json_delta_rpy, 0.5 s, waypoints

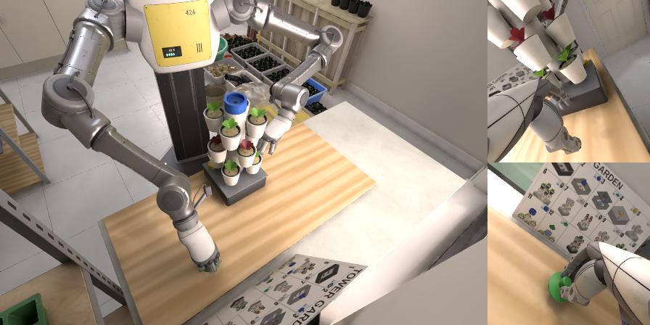R 820 -136 58, 0 0 -100, 98 21 0, 14, tips 16 32 134, 26 62 136, 7 62 135, -11 44 67. L 520 182 76, 10 -17 -98, -52 83 -20, 68, tips 12 -9 134, 25 -93 135, 7 -93 135, -11 -44 71. Camera 1094 -166 795, -59 27 -76, 38 92 3

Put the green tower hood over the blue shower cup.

{"right": {"position": {"x": -4.6, "y": 3.0, "z": 108.2}, "rotation": {"roll": 0.0, "pitch": 0.1, "yaw": 0.0}, "grip": 0.00, "thumb": {"thumb_x": 0.9, "thumb_y": 10.8, "thumb_z": -2.8}, "index": {"index_x": -1.6, "index_y": -7.1, "index_z": -2.8}, "middle": {"middle_x": -0.8, "middle_y": -4.3, "middle_z": -2.0}, "ring": {"ring_x": 0.0, "ring_y": 1.3, "ring_z": -6.0}}, "left": {"position": {"x": -0.1, "y": -0.1, "z": 0.1}, "thumb": {"thumb_x": -0.1, "thumb_y": -0.1, "thumb_z": 0.0}, "index": {"index_x": 0.0, "index_y": -0.2, "index_z": 0.0}, "middle": {"middle_x": 0.0, "middle_y": -0.4, "middle_z": 0.5}, "ring": {"ring_x": 0.0, "ring_y": 0.0, "ring_z": -0.7}}}
